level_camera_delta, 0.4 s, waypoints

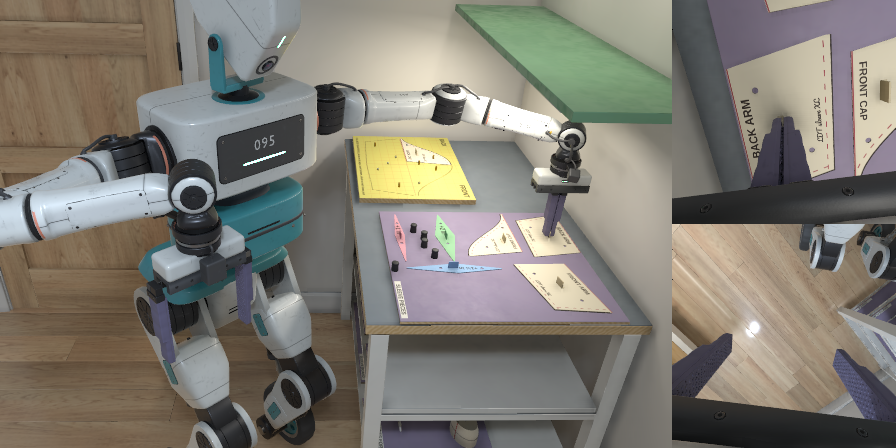R -183 629 724, 0 100 0, 73 0 68, 128. L 568 769 1309, 0 100 0, -100 0 -3, 1. Base. Camera 795, 1 51 86, 100 -3 0

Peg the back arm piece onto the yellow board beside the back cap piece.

L500458500500500500499 B500500500
